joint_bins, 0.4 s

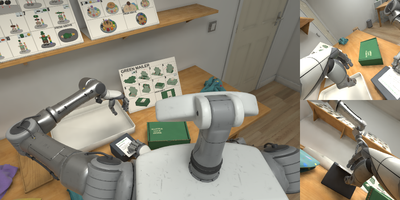R joints 45 17 -99 93 -63 -64 116, 479 191 898, 64 52 -56, 44 35 83, 28, tips 15 29 135, 25 73 135, 7 73 135, -11 73 131. L joints 53 66 -48 104 99 -56 -19, 649 246 1033, -3 -11 -99, -48 88 -8, 40, tips 14 -23 134, 25 -79 135, 7 -78 135, -11 -79 131. Torso joints 784. Base. Camera -211 137 1780, 78 -5 -62, -7 -100 -2

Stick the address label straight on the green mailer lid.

128 128 128 128 128 128 127 46 128 133 128 128 125 128 128 124 128 128 123 128 128 128 128 128 128 128 128 98 128 128 128 128 128 128 128 128 128 128 128 128 128 128 128 128
